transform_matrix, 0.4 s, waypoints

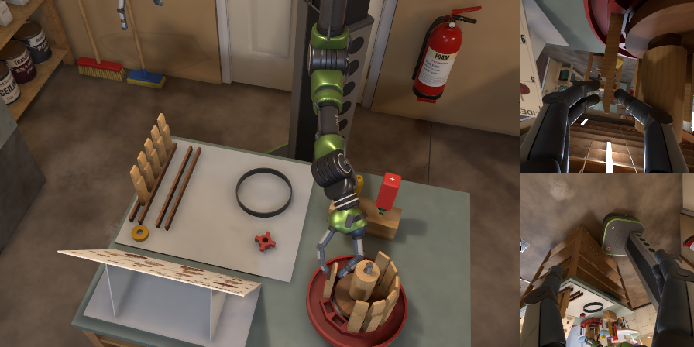R 389 -379 231, -19 25 -95, -96 -27 12, 126, tips 0 -75 146, 12 74 147, -12 74 147. L 379 688 169, 67 53 -52, -65 75 -7, 20, tips 0 19 145, 12 -18 147, -12 -18 146. Base. Camera 802 1046 1233, -32 -51 -80, -85 52 0
right matrix: 0.225 -0.956 -0.190 0.389 -0.931 -0.269 0.248 -0.379 -0.288 0.121 -0.950 0.231; gripper: 0.126; thumb: 0.000 -0.075 0.146; index: 0.012 0.074 0.147; middle: -0.012 0.074 0.147
left matrix: -0.356 -0.654 0.667 0.379 -0.391 0.753 0.530 0.688 -0.849 -0.072 -0.524 0.169; gripper: 0.020; thumb: 0.000 0.019 0.145; index: 0.012 -0.018 0.147; middle: -0.012 -0.018 0.146
base: 0.000 0.000 0.000

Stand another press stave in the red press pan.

right matrix: 0.225 -0.956 -0.190 0.389 -0.931 -0.269 0.249 -0.379 -0.289 0.120 -0.950 0.231
left matrix: -0.289 -0.669 0.685 0.381 -0.427 0.730 0.533 0.679 -0.857 -0.139 -0.497 0.206; gripper: 0.026; thumb: 0.000 0.022 0.145; index: 0.012 -0.021 0.147; middle: -0.012 -0.021 0.146
